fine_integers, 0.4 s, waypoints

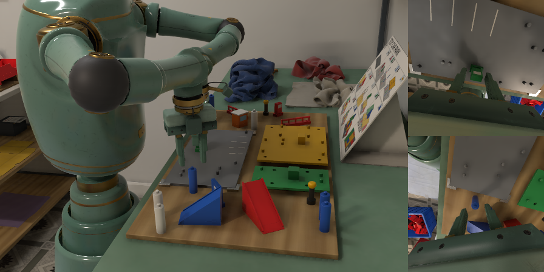R 343 -229 900, 0 1 -100, 91 41 1, 40. L 319 -4 857, -1 0 -100, -7 -100 0, 42. Base. Camera 523 -1142 1338, -15 91 -38, 99 15 -4
34313,-22907,90018,17098,26339,109,3955,31900,-447,85732,-31390,1166,145,4217,0,0,0

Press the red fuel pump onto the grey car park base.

34339,-22919,89974,16970,26450,52,3955,34510,2887,91898,-31353,-2330,113,4217,24,11,4
